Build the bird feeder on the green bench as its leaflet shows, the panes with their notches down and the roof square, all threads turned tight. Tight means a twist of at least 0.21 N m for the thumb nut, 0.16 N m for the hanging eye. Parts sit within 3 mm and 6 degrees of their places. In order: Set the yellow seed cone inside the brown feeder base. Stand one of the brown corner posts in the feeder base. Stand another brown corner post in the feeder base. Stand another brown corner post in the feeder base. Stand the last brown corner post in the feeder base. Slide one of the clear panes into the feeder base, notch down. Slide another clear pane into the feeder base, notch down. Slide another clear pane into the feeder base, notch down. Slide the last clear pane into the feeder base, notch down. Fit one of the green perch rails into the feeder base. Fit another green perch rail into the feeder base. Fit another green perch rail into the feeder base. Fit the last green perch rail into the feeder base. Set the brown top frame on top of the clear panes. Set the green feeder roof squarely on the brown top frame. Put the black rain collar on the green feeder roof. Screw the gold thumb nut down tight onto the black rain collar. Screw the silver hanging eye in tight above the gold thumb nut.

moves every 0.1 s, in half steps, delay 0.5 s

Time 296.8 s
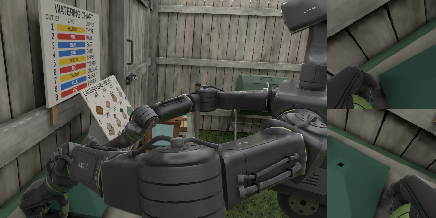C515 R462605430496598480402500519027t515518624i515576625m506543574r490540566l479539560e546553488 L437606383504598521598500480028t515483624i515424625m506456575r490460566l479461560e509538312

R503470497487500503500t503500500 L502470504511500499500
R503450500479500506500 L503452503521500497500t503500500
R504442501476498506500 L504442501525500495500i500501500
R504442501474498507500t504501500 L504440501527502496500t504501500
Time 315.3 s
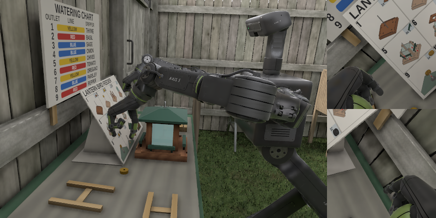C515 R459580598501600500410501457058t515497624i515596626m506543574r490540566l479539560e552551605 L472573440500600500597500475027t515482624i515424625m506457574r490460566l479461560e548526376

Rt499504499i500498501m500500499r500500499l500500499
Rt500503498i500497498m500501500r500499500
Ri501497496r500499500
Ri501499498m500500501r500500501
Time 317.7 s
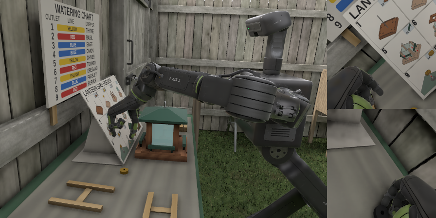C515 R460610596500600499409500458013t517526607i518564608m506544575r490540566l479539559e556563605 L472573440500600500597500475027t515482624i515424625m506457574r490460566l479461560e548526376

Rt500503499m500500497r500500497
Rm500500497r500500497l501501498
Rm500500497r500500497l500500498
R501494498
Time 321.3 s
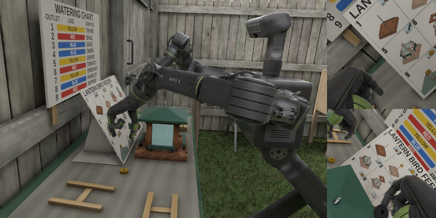C515 R501549503500600501409500458011t518528606i518564608m506545563r490542556l478541551e535532583 L472573440500600500597500475027t515482624i515424625m506457574r490460566l479461560e548527376

hold
hold
hold
R502498501
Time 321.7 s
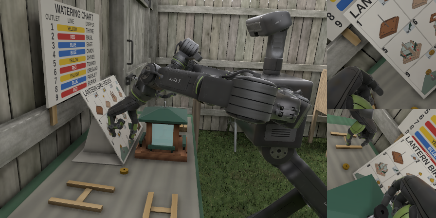C515 R506556492500600501409501458011t518528606i518564608m506545563r490542556l478541551e531532576 L472574440500600501597500475027t515482624i515424625m506457574r490460566l479461560e548526376

R500498503
R500498506
hold
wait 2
R503506503497502503500
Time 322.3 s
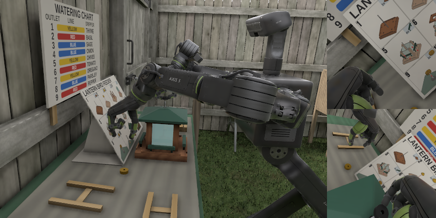C515 R506556492500600501410500457011t518528606i518564608m506545563r490542556l478541551e531533576 L472573440500600501597500475027t515482624i515424625m506457574r490460566l479461560e548526376

R503512505493502505500
R503510505
hold
hold
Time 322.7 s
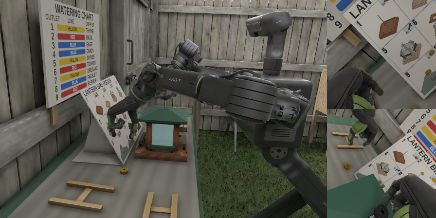C515 R506556493500600501410500457011t518528606i518564608m506545563r490542556l478541551e531533576 L472573440500600501597500475027t515482624i515424625m506457574r490460566l479461560e548526376

hold
R502500501
R502502501497500500500
R502504501
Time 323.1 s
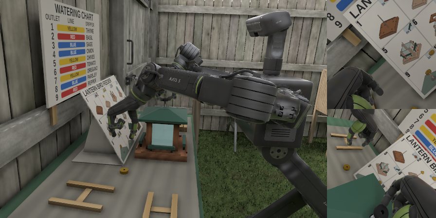C515 R506558493498600498409497458011t518528606i518564608m506545563r490542556l478541551e532535578 L472573440500600500597500475027t515482624i515424625m506457574r490460566l479461560e548526376

R503506503
hold
hold
hold
R502506501
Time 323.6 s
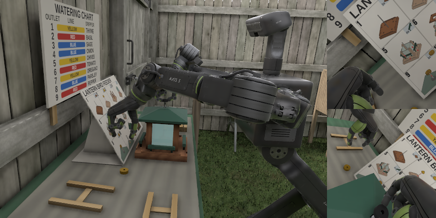C515 R506559493498600497409497458011t518528606i518564608m506545563r490542556l478541551e532536579 L472573440500600501597500475027t515482624i515424625m506457574r490460566l479461560e548526376

R502514501
R502516501
R502516501
R504514501
R504514501t500501500i501495498r500501500
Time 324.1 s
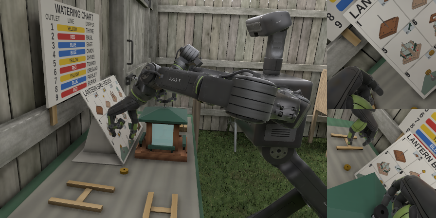C515 R506560493498600497409497458011t518528606i518564608m506545563r490542556l478541551e532537579 L472573440500600501597500475027t515482624i515424625m506457574r490460566l479461560e548526376

R502508501i500498499
Rt500499500i500501500r500499500
Rt500496501i500503500r500499500
Rt499494501i499505500
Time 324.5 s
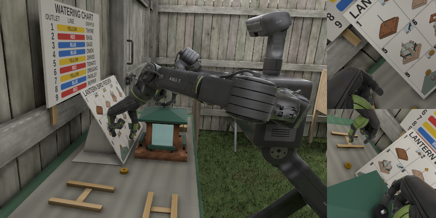C515 R506564493498600497409497458011t518528606i518564608m506545563r490542556l478541551e532539579 L472573440500600501597500475027t515482624i515424625m506457574r490460566l479461560e548526376

Rt499491502i499507499m500499505r500500503l500500503
Rt499491502m500498507r500499504l500499503
Rt499492501i500502500m500499507r500499507l501498506
Rt499494500m500500506l500499503
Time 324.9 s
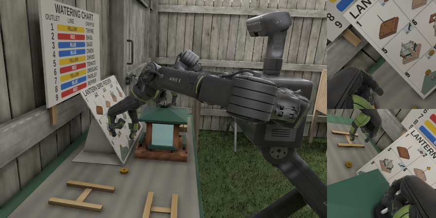C515 R506565493498600496409497458013t518528606i518566608m506545563r490542556l478541551e532539580 L473573440500600501597500475027t515482624i515424625m506457574r490460566l479461560e548526376

Rr500500504l500500503
Rt501496500l500500502
Rm500500501r500500502l501499503
Rt501497501l501500502
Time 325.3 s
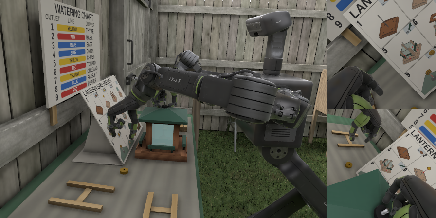C515 R505565493498600496409497458021t517522606i517573607m506543568r490541559l478541553e532539579 L472573440500600501597500475027t515482624i515424625m506457574r490460566l479461560e548526376

hold
Rt501498501
Rt501498500
Rt501499500
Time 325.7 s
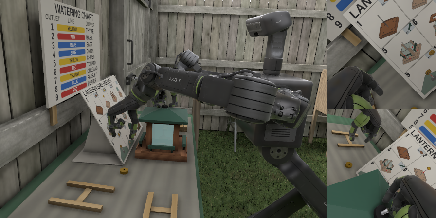C515 R505565493498600496409497458024t516519606i517573608m506543573r490541565l478539558e532539579 L472573440500600501597500475027t515482624i515424625m506457574r490460566l479461560e548526376

hold
hold
hold
Lt500502500i500497500
R503502503 Lt500510501i500488501
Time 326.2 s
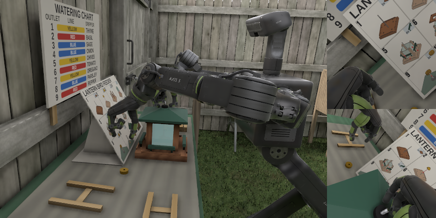C515 R505565493498600497409497458024t517519606i517573608m506543574r490541566l479539560e532539579 L472573440500600501597500475027t515482624i515424625m506457574r490460566l479461560e548526376

Lt500520501i500480501
Rt500499501 Lt500525499i500480499
Lt501519497i501484497
Lt500510498
Lt500504499
hold
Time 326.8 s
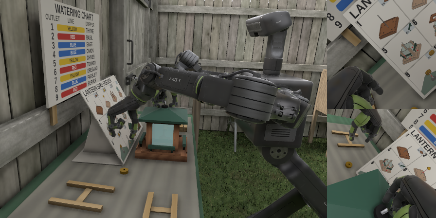C515 R506565493498600496409497458023t517520606i517573608m506543574r490541566l479539560e532539580 L472573440500600501597500475038t515489625i514415626m506456575r490460566l479461560e548526376

R503500503 Lt500497501i500503501
R503480503 L502516504t500488501i500511501
R503454503t499497501i499502500 L503540505i500511501
R504436511499494504500t499499500 L505562507t500489499i500513496
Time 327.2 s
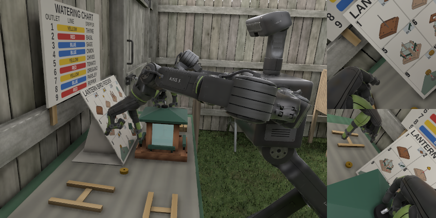C515 R506565493498600496409497458023t517520606i517573608m506543574r490541566l479539560e532539580 L472573440500600501597500475071t515512623i515395624m506456575r490460566l479461560e548526376

R508430522494488508500 L504574508t500491495i500513488
R511446540490482512500 L502580510t500489489i500514483e490526502
R513470556486476517500 L504578511t501489484i501510487
R516488565483472517500t500501500 L505564509t501490487i501503494
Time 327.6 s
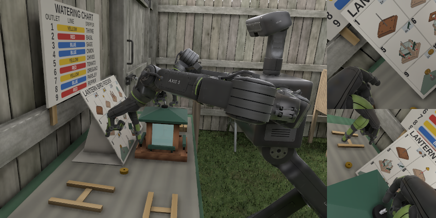C515 R506562493498600497409497458024t517519607i517573608m506543574r490541566l479539560e532539579 L472576440500600501597500474059t515504625i515403625m506456575r490460566l479461560e548527376

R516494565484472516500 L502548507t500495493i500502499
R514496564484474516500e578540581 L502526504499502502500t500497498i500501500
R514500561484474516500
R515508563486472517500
